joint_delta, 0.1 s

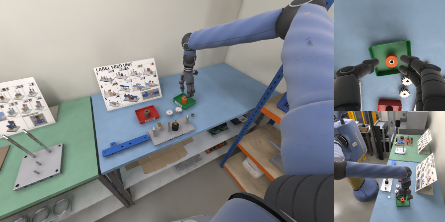R joints 110 43 -127 87 -68 16 -55, 852 -414 84, 0 0 -100, -99 -13 0, 54, tips 0 -39 177, 15 37 178, -15 37 178. Torso joints 704. Base. Camera 136 -33 673, 68 -22 -70, -32 -95 0

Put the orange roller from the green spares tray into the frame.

R498500501503501498503501t500500500i500500500m500501500 B500500500
